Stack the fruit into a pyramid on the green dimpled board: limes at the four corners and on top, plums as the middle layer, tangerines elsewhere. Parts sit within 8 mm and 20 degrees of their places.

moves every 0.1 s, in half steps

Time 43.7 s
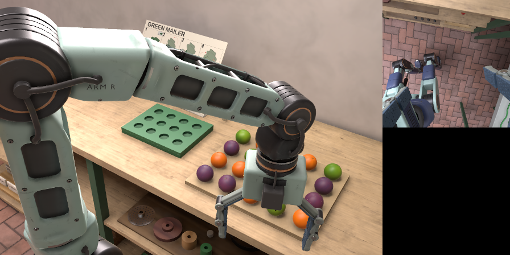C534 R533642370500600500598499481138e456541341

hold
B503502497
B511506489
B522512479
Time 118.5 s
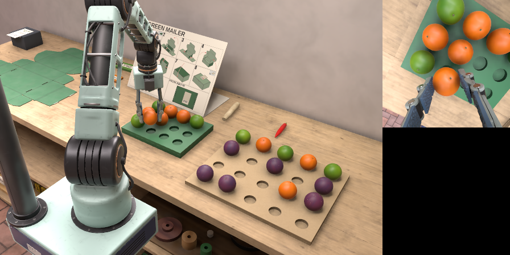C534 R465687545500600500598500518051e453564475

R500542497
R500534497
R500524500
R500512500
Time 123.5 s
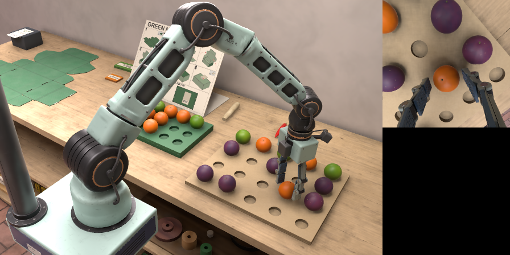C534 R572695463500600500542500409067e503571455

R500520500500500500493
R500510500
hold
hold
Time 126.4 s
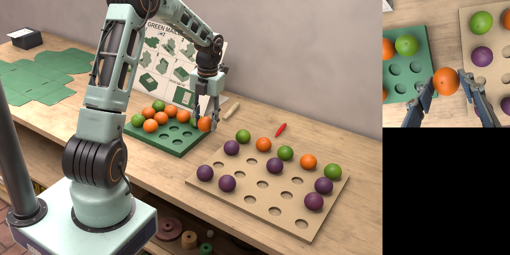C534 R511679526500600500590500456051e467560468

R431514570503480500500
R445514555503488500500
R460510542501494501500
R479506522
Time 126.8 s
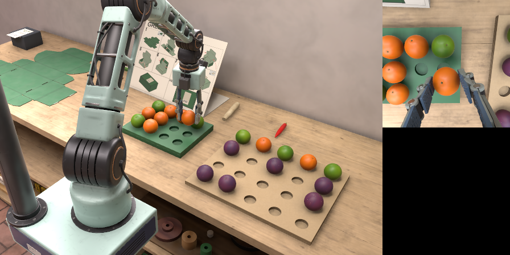C534 R498682539500600500594500465051e463564474

hold
hold
hold
R501514499499498499500
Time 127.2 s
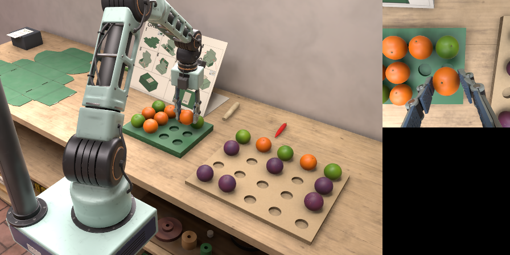C534 R498682540500600501594501465051e463565474

R503530497
R503542497
R503544497
R501536499
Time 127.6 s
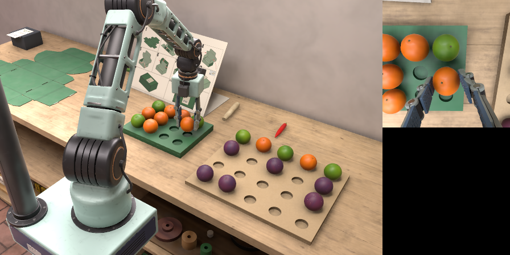C534 R498690539500600500594500466051e465568477

R500526500
R500514500
R500506500500500500511
hold
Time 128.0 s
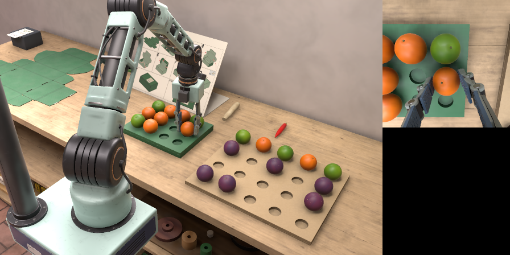C534 R498694539500600500594500466051e465570479

hold
hold
hold
hold
R500480500
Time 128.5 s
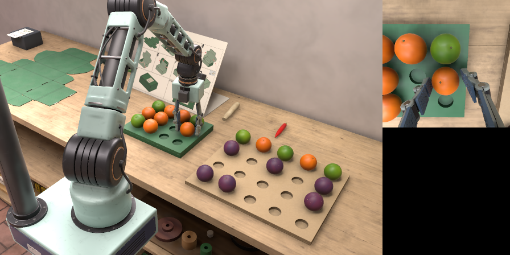C534 R498694539500600500594500466062e465570479

R501458499
R513440495500502500500
R531436491500506500500e497478477
R556446484500516500500
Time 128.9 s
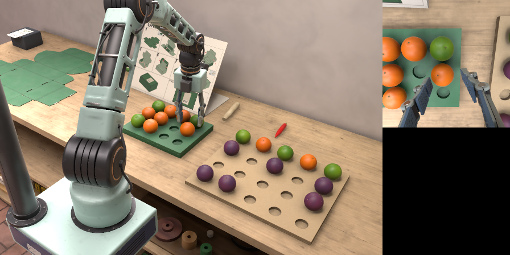C534 R501683538500600500593500464062e464565474

R574462477499526501505
R586480473499530501500
R587492472500532500500
R588498471499534499500
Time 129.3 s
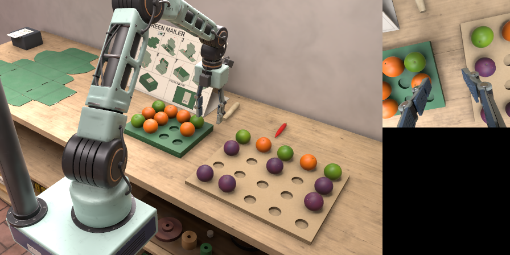C534 R519677533500600500583500444067e471565473

R586502473499534499500
R588506473500534500500
R586506473501532499500
R588510471500534497500
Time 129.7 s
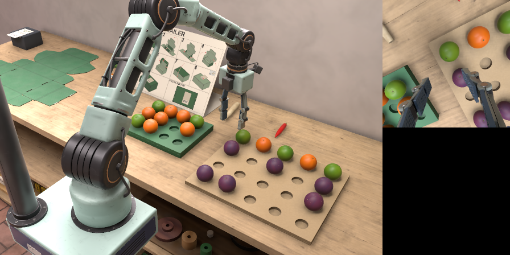C534 R538678527500600500566500425067e480570474

R587514472500534500500
R584520475500532500500
R578524475501528499500
R559524481501518499500
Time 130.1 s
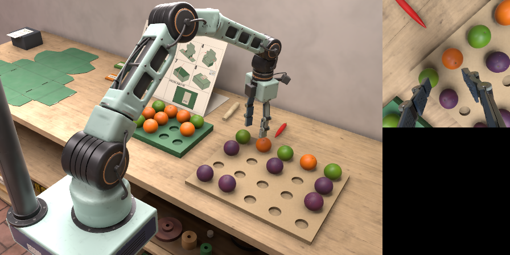C534 R557682521500600500546500411067e490578475

R542520487501510499500
R522514494
R506504497499502499500
hold
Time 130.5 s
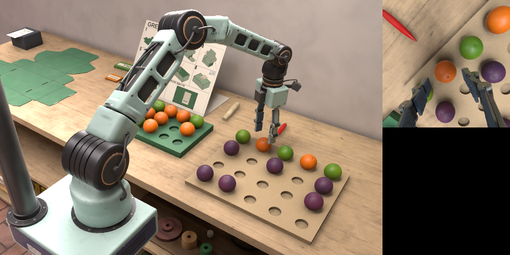C534 R563685519500600500542500409067e494582475

hold
R501516501
R503530503
R502540504503500500500
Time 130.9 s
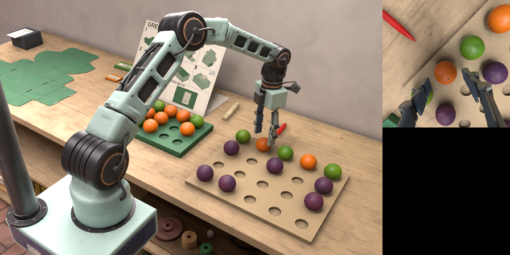C534 R563688519500600499541499409067e495583476

R502542504
R500536500
R500526500500500500493
R500514500
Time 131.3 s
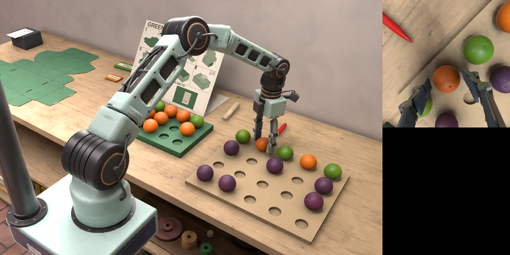C534 R563696519500600500542500409067e496586477

R500506500
hold
R500500500
hold
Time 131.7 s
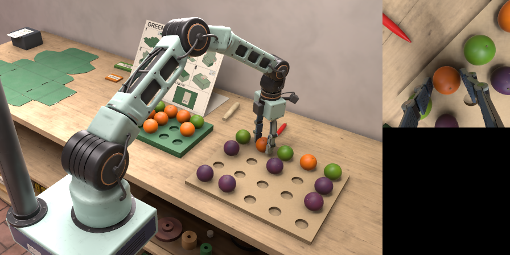C534 R563696519500600501541500409060e497587477

R500500500500500500488
hold
hold
hold
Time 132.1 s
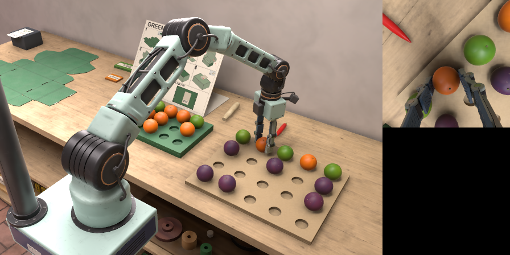C534 R563696519500600501541500409051e497587477

hold
hold
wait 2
R500476500
R500452500500498500500
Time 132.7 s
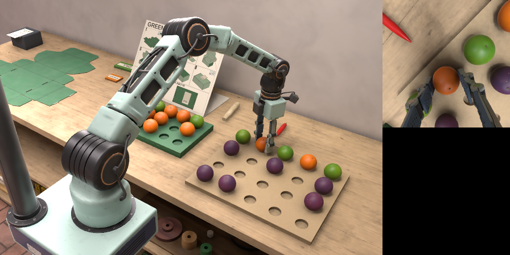C534 R563695519500600501541500409051e496586477

R492426503500494500500
R480414506500490500500e473460491
R462422514500478500500
R445446520499468501500
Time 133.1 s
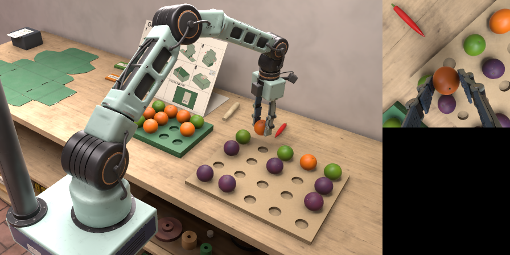C534 R558678521500600501550501413051e490577474

R436464525497464500500
R429478526499464501500
R426490526500464500500
R429496526500464500500
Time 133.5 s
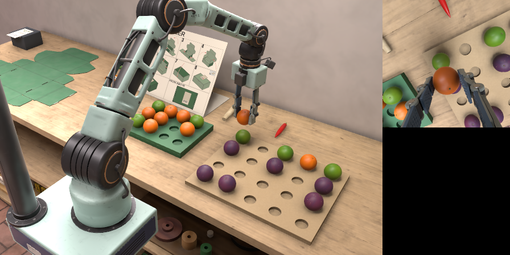C534 R544673527500600500572500430051e482570472

R427498528500464500500
R429500526499466501500
R427500525500464503500
R427500525501464501500
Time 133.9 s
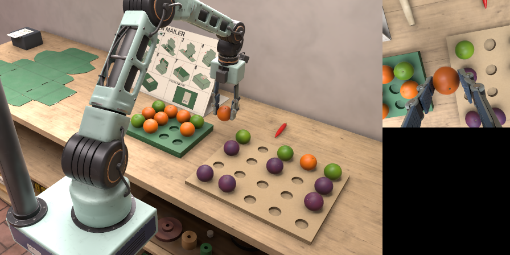C534 R527673532500600500588500453051e475566472

R429500526500466500500
R426502529499464501500
R429504526500464500500
R427506525500464500500
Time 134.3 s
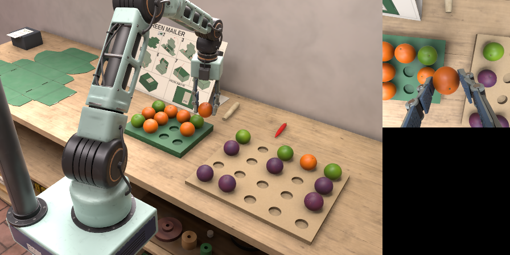C534 R511673538500600500598500478051e470564472

R429510526501464501500
R430518528500464500500
R429524526500466500500
R430528525500468500500e475510518
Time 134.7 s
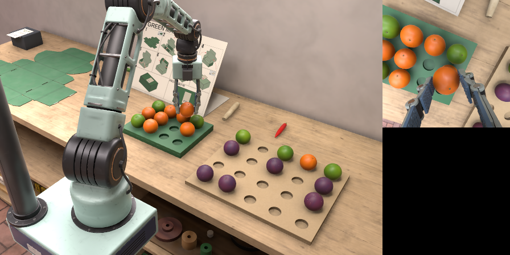C534 R495677544500600500600500506051e465564474

R443528520501478501500
R458526515501488501500
R479516508500494500500
hold
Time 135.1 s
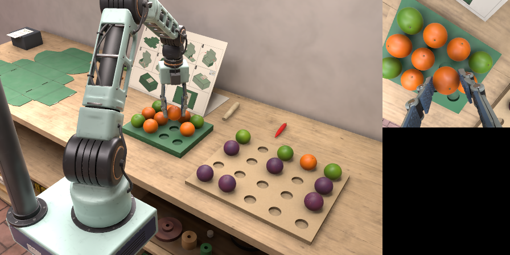C534 R486682548500600500598500518051e461567477

hold
R500498500
hold
hold
R499516501
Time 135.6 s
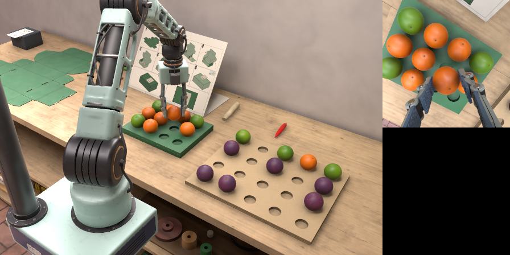C534 R486682548500600500598500518051e461567477

R500532503
R500542503
R499542501
R499536501
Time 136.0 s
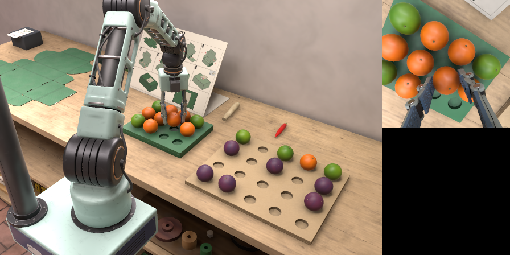C534 R486690548500600500598500518051e462570480

R500526500
R501514499
R501506499500500500511
R500502500
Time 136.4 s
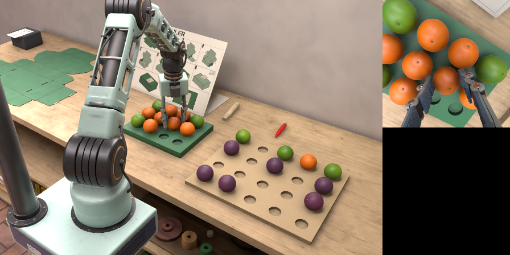C534 R486694548500600500598500518051e463572482

hold
hold
hold
hold
R500480500
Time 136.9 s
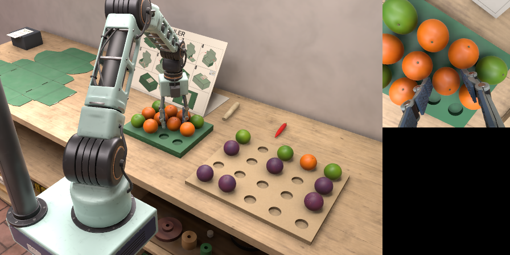C534 R486694548500600500598500518062e463572482

R501458499
R514440497500502500500
R531436491500506500500
R552446486500516500500
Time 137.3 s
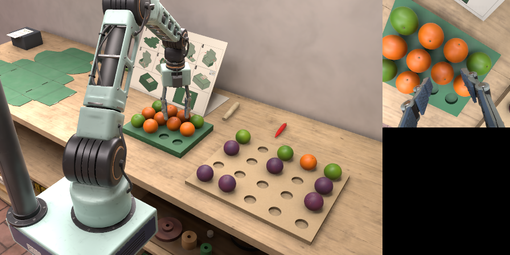C534 R489683547500600500599500516062e463567477

R570462481499526501505
R580478479499532501500
R584490475500534500500
R580498476500532500500
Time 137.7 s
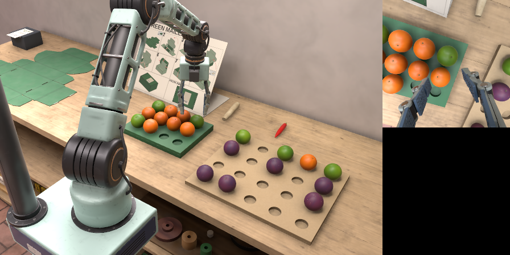C534 R505677543500600500600500493067e469566474

R583502476500534500500
R583504476499534499500
R580506476499532499500
R580510476500532500500e529522508
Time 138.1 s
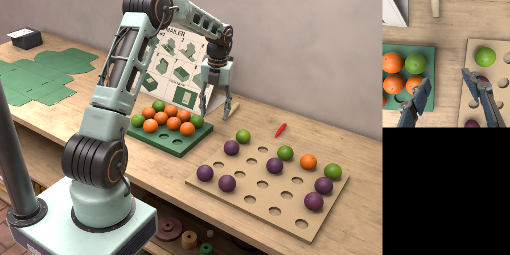C534 R523678537500600499595500468067e476569475

R583514476500534500500
R579520478501532499500
R574524479501528499500
R560522483500520500500
